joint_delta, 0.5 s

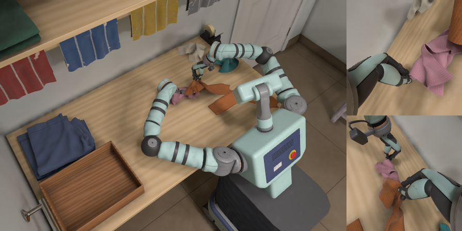R joints 124 46 -58 91 122 -104 86, 583 20 927, -25 10 -96, 89 42 -19, 0, tips 19 44 101, 19 55 108, 4 31 99. L joints 108 75 -64 104 101 -78 58, 659 176 839, 1 -1 -100, -93 38 -1, 0, tips 12 -33 105, 18 -41 105, 4 -34 103. Torso joints 41. Base. Camera -118 731 2052, 44 -35 -83, -60 -80 2

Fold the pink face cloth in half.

R501424492515415508461500t499523485i495463483m500499500 L473527523409539519375501t506465479i496524486m501507494 B500500500
